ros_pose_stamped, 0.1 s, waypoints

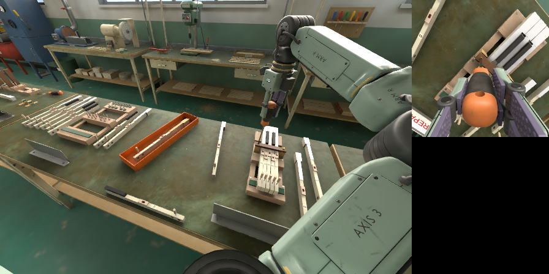R 772 -24 242, 0 0 -100, 69 -72 0, 31. Base. Camera 235 29 539, 71 26 -66, 34 -94 0
pose: {position: {x: 0.7725, y: -0.0236, z: 0.2422}, orientation: {x: -0.929, y: -0.371, z: -0.001, w: 0.002}}
gripper: {position: 0.0308}
base: {forward: 0.0000, left: 0.0000, turn_left: 0.000}

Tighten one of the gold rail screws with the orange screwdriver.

pose: {position: {x: 0.7749, y: -0.0208, z: 0.2401}, orientation: {x: -0.994, y: 0.111, z: 0.002, w: 0.000}}
gripper: {position: 0.0214}
base: {forward: 0.0005, left: 0.0006, turn_left: 0.001}
